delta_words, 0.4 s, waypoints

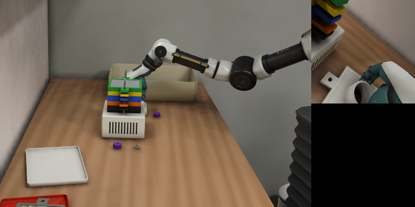R -59 575 1869, 0 100 0, -100 0 -3, 45, tips 15 17 124, 24 78 125, 6 77 125, -10 40 62, -21 39 56. Base. Camera 623, 1 30 95, 100 -5 0

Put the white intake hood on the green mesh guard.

R left 1 up 81 near 9 tipaway 0 close 15t502520496i499489498m500490498r500500496l500501497 B500500500
